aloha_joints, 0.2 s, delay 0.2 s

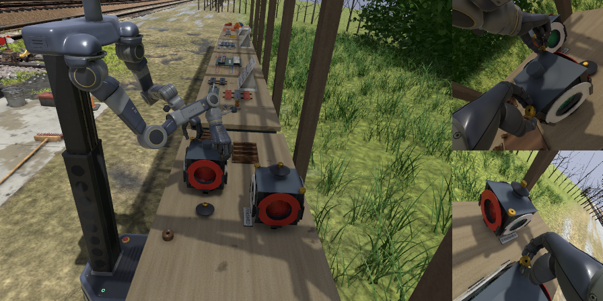R joints -10 41 -37 67 -14 -108 96, 537 -73 214, 0 1 -100, 47 -88 -1, 17, tips 15 32 124, 24 64 125, 6 64 125, -11 43 56, -22 42 51. L joints 68 29 -114 120 0 -80 47, 379 83 215, 0 0 -100, -99 15 0, 28, tips 15 -25 124, 23 -68 126, 6 -68 125, -10 -41 65, -22 -39 60. Torso joints 820. Base. Camera 553 -1158 841, 0 87 -48, 100 3 5
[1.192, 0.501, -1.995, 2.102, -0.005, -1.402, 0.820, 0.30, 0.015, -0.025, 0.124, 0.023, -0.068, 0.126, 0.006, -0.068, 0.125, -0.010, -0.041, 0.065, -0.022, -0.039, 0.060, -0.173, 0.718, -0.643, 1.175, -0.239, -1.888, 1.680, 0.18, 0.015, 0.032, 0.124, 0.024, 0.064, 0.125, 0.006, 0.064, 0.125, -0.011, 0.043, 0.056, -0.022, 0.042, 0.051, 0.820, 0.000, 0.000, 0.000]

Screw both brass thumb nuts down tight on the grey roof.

[1.193, 0.502, -1.995, 2.103, -0.004, -1.401, 0.820, 0.06, 0.016, -0.038, 0.122, 0.023, -0.058, 0.124, 0.006, -0.060, 0.124, -0.010, -0.041, 0.064, -0.021, -0.039, 0.059, -0.176, 0.720, -0.643, 1.174, -0.238, -1.891, 1.682, 0.27, 0.014, 0.027, 0.124, 0.024, 0.069, 0.125, 0.006, 0.069, 0.125, -0.010, 0.043, 0.056, -0.022, 0.041, 0.051, 0.820, 0.000, 0.000, 0.000]
